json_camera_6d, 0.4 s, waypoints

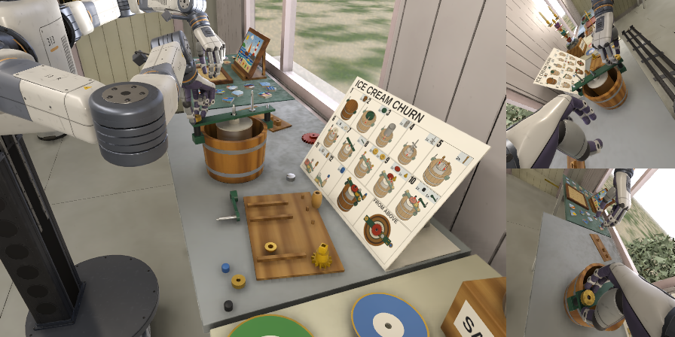R -156 -143 927, 1 86 52, 31 -49 81, 31, tips 12 24 124, 25 69 125, 6 71 125, -10 41 58, -22 41 53. L -147 -321 1127, 0 85 53, -61 -42 67, 35, tips 15 -22 125, 24 -72 126, 6 -71 125, -10 -40 66, -21 -39 60. Base. Camera 1341, 0 -85 -53
{"right": {"position": [-0.156, -0.143, 0.927], "rotation": [-0.951, -0.154, 0.269, 0.310, -0.493, 0.813], "gripper": 0.031, "thumb": [0.012, 0.024, 0.124], "index": [0.025, 0.069, 0.125], "middle": [0.006, 0.071, 0.125], "ring": [-0.010, 0.041, 0.058], "little": [-0.022, 0.041, 0.053]}, "left": {"position": [-0.147, -0.321, 1.127], "rotation": [-0.795, 0.322, -0.514, -0.607, -0.423, 0.673], "gripper": 0.035, "thumb": [0.015, -0.022, 0.125], "index": [0.024, -0.072, 0.126], "middle": [0.006, -0.071, 0.125], "ring": [-0.010, -0.040, 0.066], "little": [-0.021, -0.039, 0.060]}, "base": [0.000, 0.000, 0.000]}

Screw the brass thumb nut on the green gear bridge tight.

{"right": {"position": [-0.156, -0.144, 0.928], "rotation": [-0.888, 0.245, -0.391, -0.461, -0.468, 0.754], "gripper": 0.028, "thumb": [0.015, 0.026, 0.124], "index": [0.023, 0.068, 0.125], "middle": [0.007, 0.067, 0.125], "ring": [-0.010, 0.040, 0.066], "little": [-0.021, 0.039, 0.060]}, "left": {"position": [-0.147, -0.321, 1.128], "rotation": [-0.795, 0.321, -0.514, -0.607, -0.422, 0.674], "gripper": 0.035, "thumb": [0.015, -0.022, 0.125], "index": [0.024, -0.071, 0.126], "middle": [0.006, -0.071, 0.125], "ring": [-0.010, -0.040, 0.066], "little": [-0.021, -0.039, 0.060]}, "base": [0.000, 0.000, 0.000]}
